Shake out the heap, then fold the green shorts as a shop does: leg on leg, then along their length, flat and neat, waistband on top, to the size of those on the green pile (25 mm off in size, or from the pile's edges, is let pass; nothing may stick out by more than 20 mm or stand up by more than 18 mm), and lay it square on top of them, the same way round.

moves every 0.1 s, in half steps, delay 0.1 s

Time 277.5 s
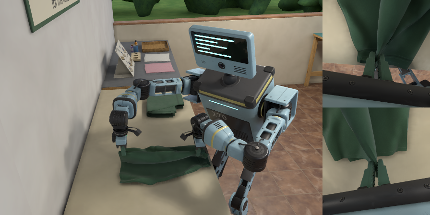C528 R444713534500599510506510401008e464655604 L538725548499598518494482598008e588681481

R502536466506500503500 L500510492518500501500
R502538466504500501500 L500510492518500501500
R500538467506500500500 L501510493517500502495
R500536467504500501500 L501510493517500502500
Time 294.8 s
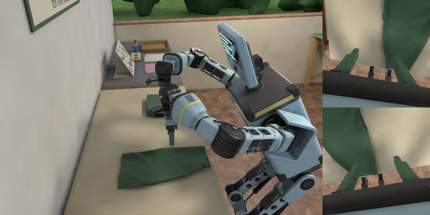C528 R497674587500600500493500600076e542627649 L502674507500600500494500600076e550639451

R491540495496500499495 L490540507503500500496 B500500500
R481580485492500500490 L478580512507500501490
R475594480492500500500 L472596512510500501500
R477592481492500500495e481542496 L475592512510500501496e490546493
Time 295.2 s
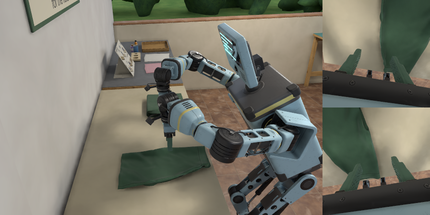C528 R494685585500600496493504600066e540632649 L499685509500600503494497600066e549644450

R481592482490500499500e483542495 L478590512510500501500e494546500
R481588482490500499495e484546496 L476588513510500501494e492544503
R478592482490500499500e483548492 L474592514510500501500
R477592481490502502495 L475592512508500500496
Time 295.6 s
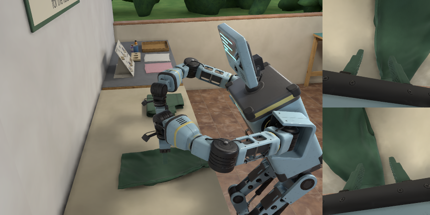C528 R490705581501599490493510599056e536642648 L494705512499599511494489599056e547655450

R480592481490502502500 L475592512510500501500
R480588484492500500500 L479588513509500503500
R487566491494500500500 L486568509504500501500
R496544496 L496546504
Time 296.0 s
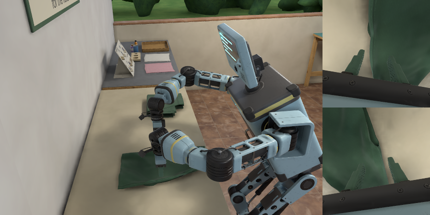C528 R485725577501599483494517598051e532654645 L489725515499599517494483598052e545666452

R501534499 L501534501
R501534499e497512494 L503532500501500501497
R501520499 L500520500
R499504499 L499506499500500500500
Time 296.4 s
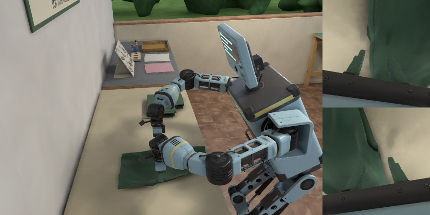C528 R485733577501598483494517598051e532659644 L489733515499598518494482598049e545671453

hold
R501500501
hold
R500500500
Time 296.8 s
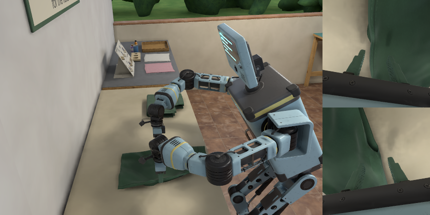C528 R485733577501598483494517598051e532659644 L488733515499598517494482598049e545672453

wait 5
L499500499
hold
hold
hold
R500510500500500500497 L500508503
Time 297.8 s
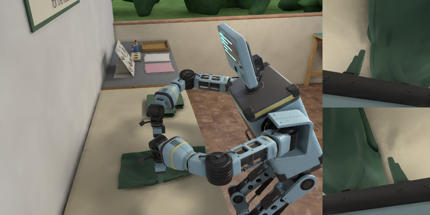C528 R485733576501598483494517598051e532659644 L488733515499598517494482598049e545672453

R500518500 L500518503
R500522500 L500522503
R500522500 L500520503e499502504
R501522499 L500522503
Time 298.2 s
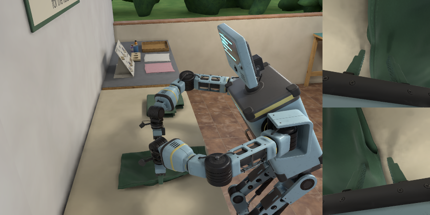C528 R485737576501598483494517598048e531661643 L488737515499598517494483598049e545673453

R500518500 L499520501
R500514500
L500504500
hold
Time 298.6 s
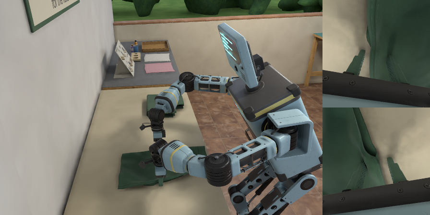C528 R485740576501599483494517598048e531662643 L488739515499598517494483598049e545674454

hold
R498504496496500499493 L500504503503500500493
R498502493490500499487 L499504507508500500487
R500502492487500499500 L497502509513500501500
R500500492486500500494 L497502509516500501490
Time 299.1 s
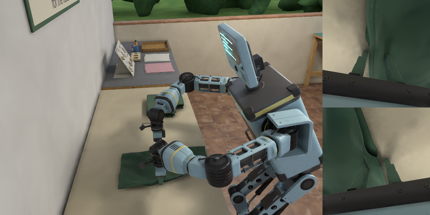C528 R485740576501598479495521598036e531663643 L488739516499598521494479598037e545675454

R501502490483498501500 L499502510517500499490
R501500490480500498492 L499502510518500501495
R500502492477500498500 L500502511523500502500
R498500490473500499494 L499502510528500502493
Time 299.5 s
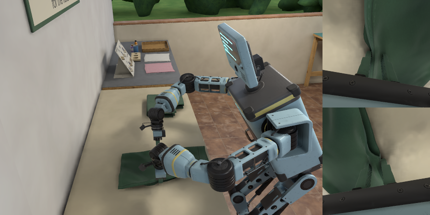C528 R485739574502594466494534594022e533666647 L488739518498594533494467594023e547677451

R500502492470500497500 L499502510531500502500
R500502492467500497494e515530528 L500502508531500502495
R501504490466500498500 L500504511534502502500
R500504492466500498500 L500504508534500502500
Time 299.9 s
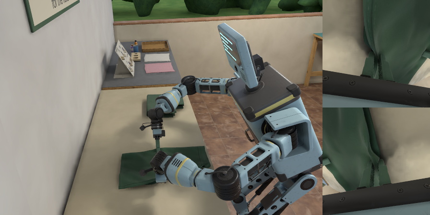C528 R485739573503584446495554584011e536672654 L488739520497584554495446584011e551683446

R501504493477500498500 L499506504521500501500
R500506494492500500494 L499506504508500500494
R500506494500500500494 L499508504501500499494
hold
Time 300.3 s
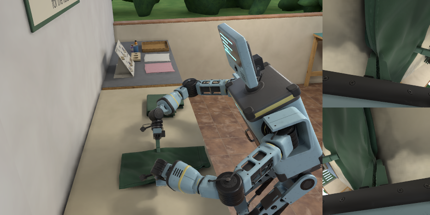C528 R485739572504576436495564576004e539678657 L488739520496576564496436576003e555688444

hold
hold
R500502500500500500490
hold
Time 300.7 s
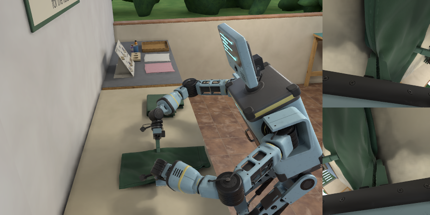C528 R485739571504577436495564576004e538678657 L488739520496576564496435576003e554688444

R499504501
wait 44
R500492500494500500500 L501490499506500500500
R499478501487500499500 L501478499511500500500e507496490
R499472501486500498500 L500472500514500500500e508496488
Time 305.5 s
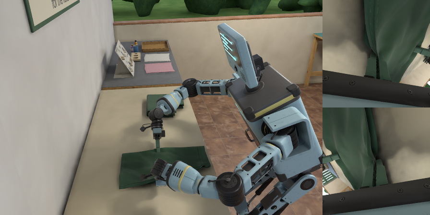C528 R485738571504575434495566575003e539678658 L488738520496575566496434575003e555689443

R500468500484500499500 L499468501516500501500e505498491
R500470500484500499500 L499470499516500501500e510504490
R499470501484500499500 L498470496514500502500
R500484500 L501484499
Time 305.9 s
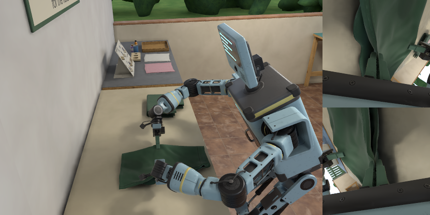C528 R485731572504567426496574567003e541680661 L488731520496567574496426567003e557688441

R500494500 L500494500503500500500
hold
hold
hold
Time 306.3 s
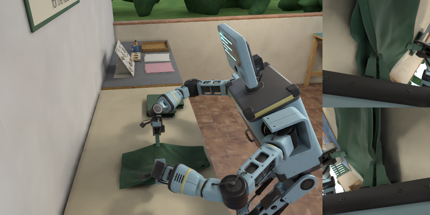C528 R485729572505565424496576564003e541680662 L488729520495564576496423564003e557689440

hold
hold
R500500503
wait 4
L500504503487500499500
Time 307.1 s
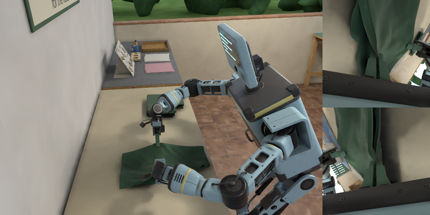C528 R485729572505565424496576564003e542680662 L488729520495564576496423564003e557689440

L500508506473500499500
L500510508467500500500
L500510506467500497500
L499510504467500497500
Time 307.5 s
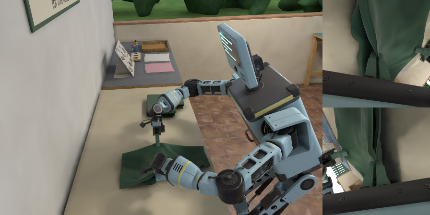C528 R485729572505565424496576564003e542680662 L488731521496578563496437578003e554684442

L499510504469500498500
L500508506469500498500e475468529
L499506504467500500500e473466535
L499506504467500500500
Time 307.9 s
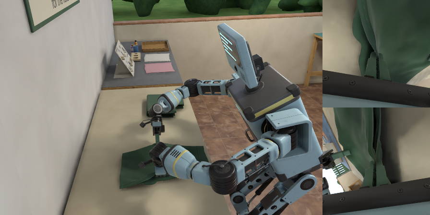C528 R485729572505565424496576564003e542680662 L488733522497591542494458590003e548678448

R500500500 L500508506467500497500
L500508506467502497500
L500506503470502500512
L500504494479500499500
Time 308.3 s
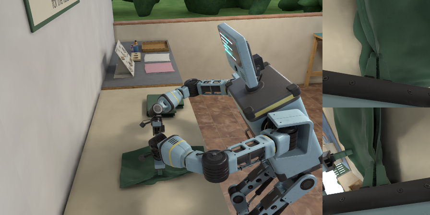C528 R485729572505565424496576564003e542680662 L488735524499598519495481598003e543673458

L501502487489500500525
L501502484494500500500
L501502484494500500517
L501504484493500499500
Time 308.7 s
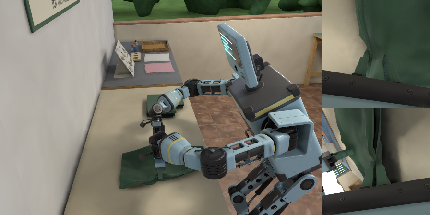C528 R485729572505565424496576564003e542680662 L488735521499599510494490599037e541671460

L501504484494500500500
L501508490497500500500
L501514496e499500501
L500518500
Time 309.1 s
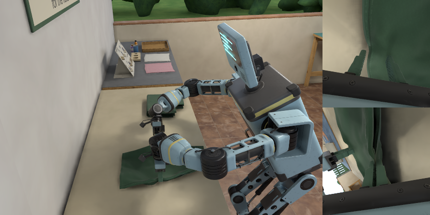C528 R485729572505565424496576564003e542680662 L488737518499600507494493600046e542671460

L499516501
L500518500
L500516500
L500510500
